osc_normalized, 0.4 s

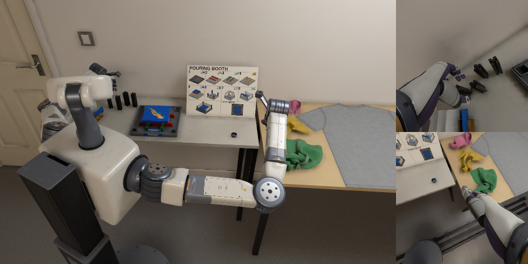R 541 -391 1054, -24 48 -84, 85 -31 -42, 28, tips 55 104 74, 26 140 101, 4 153 102, -18 145 98, -40 123 85. L 663 545 934, 0 0 -100, -89 -46 0, 47, tips 15 -16 125, 24 -78 125, 6 -78 125, -10 -40 66, -22 -39 59. Base. Camera -362 -614 1846, 67 37 -65, 48 -88 -1

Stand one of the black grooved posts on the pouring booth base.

[0.000, 0.000, 0.000, 0.000, 0.000, 0.000, 0.41, 0.000, 0.000, 0.000, 0.000, 0.000, 0.000, 0.000, 0.000, 0.000, 0.000, 0.000, 0.000, 0.000, 0.000, 0.000, 0.055, -0.043, -0.107, 0.000, 0.000, 0.000, 0.22, -0.001, -0.040, 0.000, -0.005, 0.033, 0.000, -0.005, 0.031, 0.000, 0.000, 0.000, 0.000, 0.000, 0.000, 0.000, 0.000, 0.000, 0.000]
